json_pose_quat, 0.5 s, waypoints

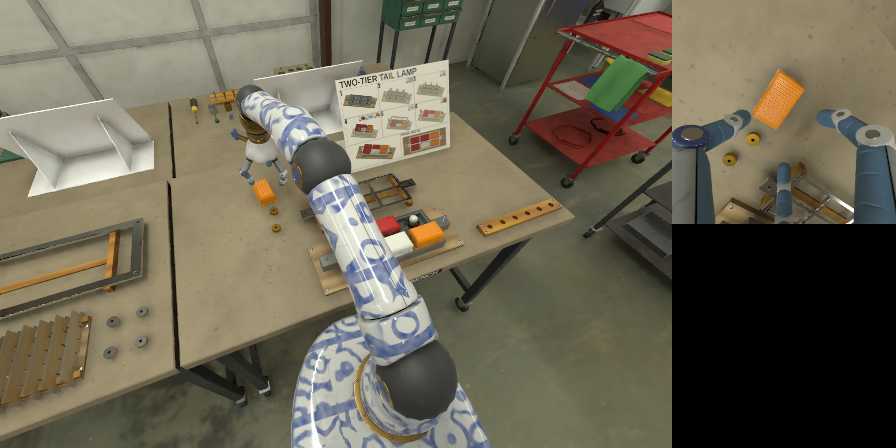R 697 165 947, 11 4 -99, 29 -96 -1, 84, tips 0 -50 147, 43 25 146, -43 25 147. Base. Camera 12 132 1548, 59 -16 -79, -26 -97 0
{"arm": {"position": [0.697, 0.165, 0.947], "rotation": [0.012, -0.988, -0.144, -0.056], "gripper": 0.084, "thumb": [0.000, -0.050, 0.147], "index": [0.043, 0.025, 0.146], "middle": [-0.043, 0.025, 0.147]}, "base": [0.000, 0.000, 0.000]}

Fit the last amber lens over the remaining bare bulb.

{"arm": {"position": [0.713, 0.182, 0.905], "rotation": [0.012, -0.992, -0.111, -0.065], "thumb": [0.000, -0.051, 0.146]}}
